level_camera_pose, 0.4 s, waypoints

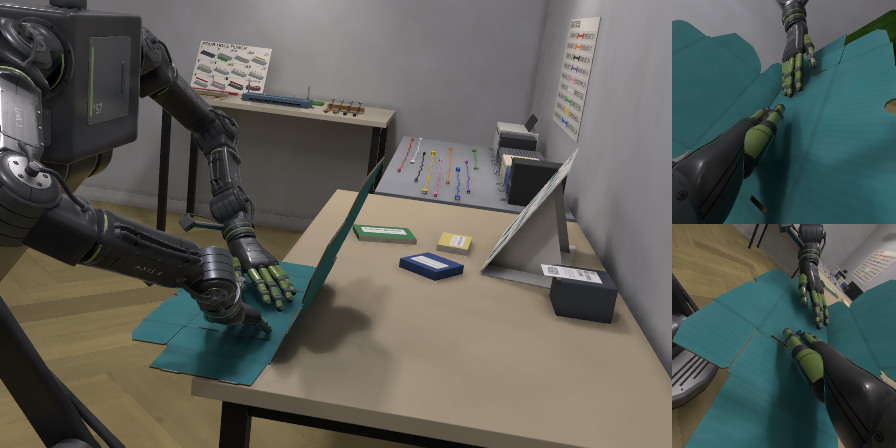R -127 557 1160, 1 100 8, 22 -7 97, 34, tips 56 104 74, 27 146 94, 6 159 95, -16 148 94, -39 121 88. L -104 559 1401, 15 96 -23, -51 28 81, 25, tips 56 -104 74, 27 -142 98, 3 -145 111, -18 -145 97, -40 -121 88. Base. Camera 1293, 3 26 97, 99 -11 0
R468639540501600508522493597034t500500500i500500500m500500500r500500500l500500500 L474640600515596477449528581025t500500500i500500500m500500500r500500500l500500500 B500500500

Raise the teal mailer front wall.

R468644538499600504522497597020i500498502m498493510r497496504l499502497 L466631602513597479447524581027t500500501i500499499m501494494l500498497
